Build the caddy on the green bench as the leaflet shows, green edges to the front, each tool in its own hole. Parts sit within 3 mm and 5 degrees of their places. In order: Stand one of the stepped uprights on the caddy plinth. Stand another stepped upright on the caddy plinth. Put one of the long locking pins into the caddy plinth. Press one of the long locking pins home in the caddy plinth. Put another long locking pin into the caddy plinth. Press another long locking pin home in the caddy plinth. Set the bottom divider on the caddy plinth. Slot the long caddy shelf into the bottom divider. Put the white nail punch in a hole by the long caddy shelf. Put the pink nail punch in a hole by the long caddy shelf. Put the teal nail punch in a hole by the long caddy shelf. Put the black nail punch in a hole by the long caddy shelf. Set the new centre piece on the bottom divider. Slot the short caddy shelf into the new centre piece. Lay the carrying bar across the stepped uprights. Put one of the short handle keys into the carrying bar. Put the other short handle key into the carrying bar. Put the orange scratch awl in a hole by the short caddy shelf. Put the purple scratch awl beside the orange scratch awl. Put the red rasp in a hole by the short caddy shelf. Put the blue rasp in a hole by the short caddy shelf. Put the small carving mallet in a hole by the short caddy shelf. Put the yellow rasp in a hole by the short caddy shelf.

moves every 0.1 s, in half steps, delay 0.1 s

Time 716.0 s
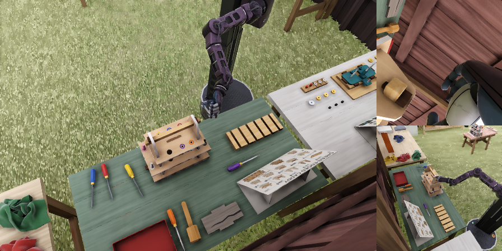C561 R517739400413511452548500412025t513513591i513566593m505536562r492534555l482533550e530704501

Rt502484513i499518512
Rt499479509i501519507
Rt498484503
Ri501505499
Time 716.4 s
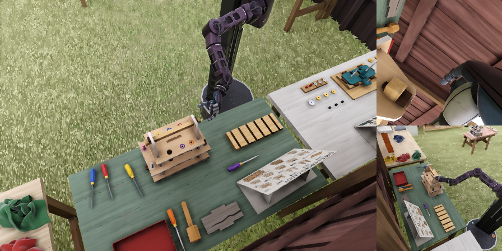C561 R517739400413511452548500412059t513491604i513589604m505536562r492534555l482533550e530704501

Rt499497499
hold
hold
R504488509504494497500
R506476519507486490500t500507501i500493502
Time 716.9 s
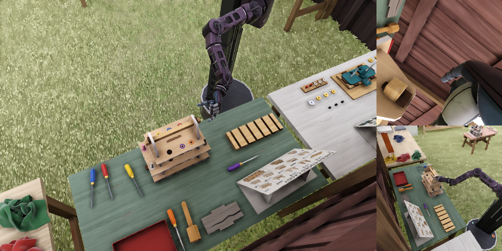C561 R517738400413512451549501413060t513490603i513589604m505536562r492534555l482533550e529704502

R506464528512480486500t500511503i500487503
R507458535513476482500t500508501i500491501
R509458536516474481500t500511500i500488500
R511464532516474481500i500491499
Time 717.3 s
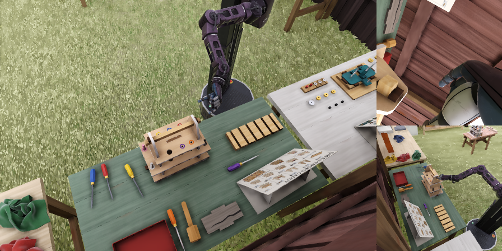C561 R518732406424526441562502421042t513501605i513576606m505536562r492534555l482533550e524695512

R510472525514478485500t500508499i500491500
R506480519510484489500t500503500
R504488511505492494500t500503500
Rt500503500
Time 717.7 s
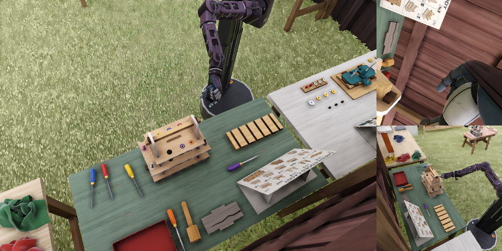C561 R520728410434537435571502429030t513509605i513567606m505536562r492534555l482533550e524687517

Rt500503500
Rt500504500i500494500
Rt501514498i501484497m500500498r500500498l500500499
Rt500501500i500501500m500500501r500499500l500500501 B499498501
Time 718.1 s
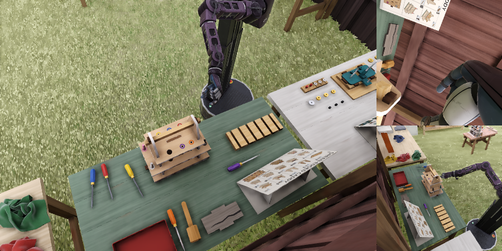C561 R520728410434537435571502429021t513515604i513560605m505536562r492534555l482533549e524687517

Rm500500501r500500501 B498494502
Ri499509501r500500501 B495488505
R501502498 B492480507
B489473510
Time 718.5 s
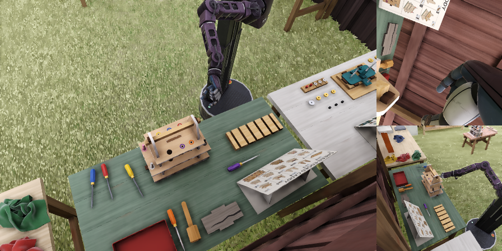C561 R518727406435537434572502430026t513513605i513566605m505536562r492534555l482533550e521687513

B487468512
B485463514
B483457516
B481452518
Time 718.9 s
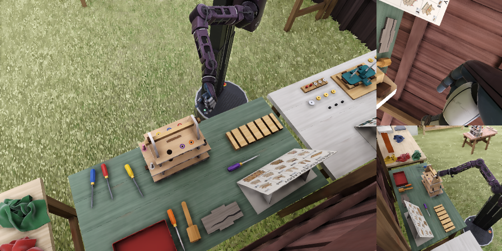C561 R511727392438537431575502434026t513512605i513566605m505536562r492534555l482533550e510687501

B480449520
B479446521
B478444521
B478443521
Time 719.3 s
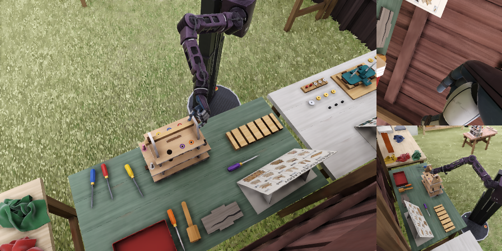C561 R503728375442537428578502438026t513512605i513566605m505536562r492534555l482533550e495687482

B478442522
B478442522
B478443522
B478446521
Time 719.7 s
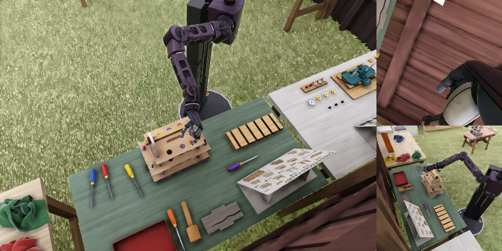C561 R494728352448537423583502444026t513512605i513566605m505536562r492534555l482533550e480687461

B480449519
B481452518
B483457516
B485462515
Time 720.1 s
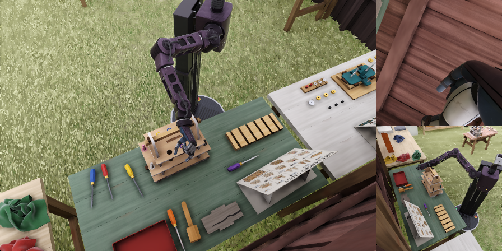C561 R490728337451537421585502448026t513512605i513566605m505536562r492534555l482533550e469687442

B487468512
B489473510
B492479508
B495486506
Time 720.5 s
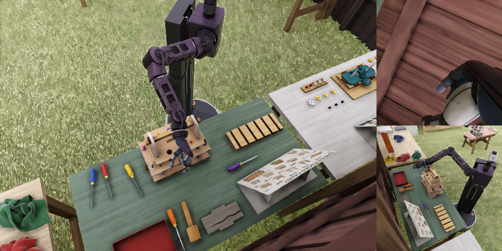C561 R487728326454537419587502451026t513512605i513566605m505536562r492534555l482533550e463687431

B497493503
B497496501
B494493503
B489486506
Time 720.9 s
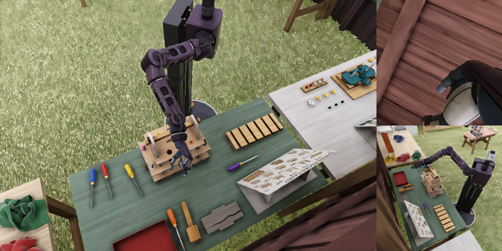C561 R487727325454537419587502452026t513512605i513566605m505536562r492534555l482533550e461687429

B483479509
B477472511
B473465513
B469460516
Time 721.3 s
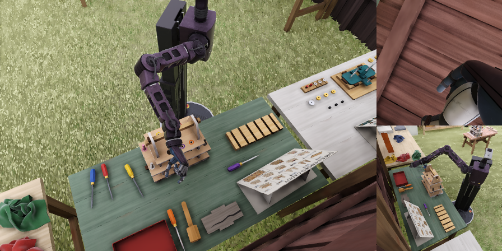C561 R480728315457537418589502454026t513512605i513566605m505536562r492534555l482533550e452687419

B465455518
B462451520
B459448521
B458446522
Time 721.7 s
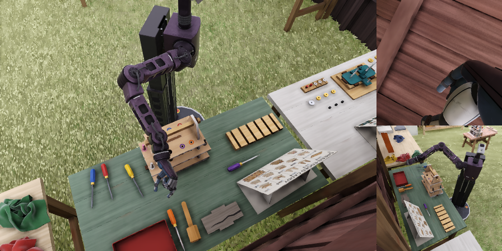C561 R470728300462537415591502460026t513512605i513566605m505536562r492534555l482533550e436687402

B457445522
B457444522
B458446521
B460448521
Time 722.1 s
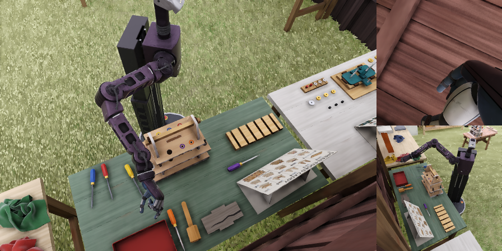C561 R458728279468537413594502467026t513512605i513566605m505536562r492534555l482533550e418687381

B462451520
B464454519
B468459516
B473465514
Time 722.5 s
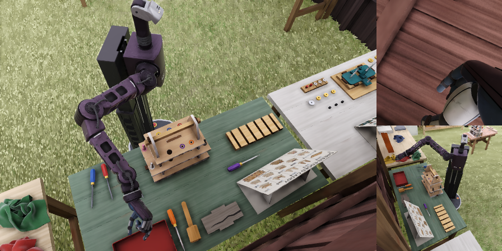C561 R451728265473537411596501471026t513512605i513566605m505536562r492534555l482533550e405687362

B477471512
B482477510
B487484506
B493491503
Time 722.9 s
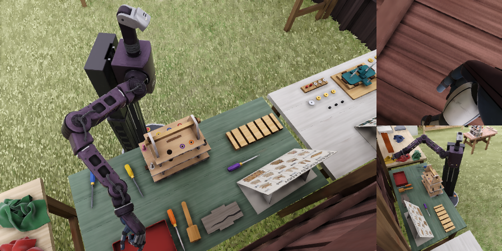C561 R448728256475537411597502474026t513512605i513566605m505536562r492534555l482533550e399687352

hold
hold
hold
hold
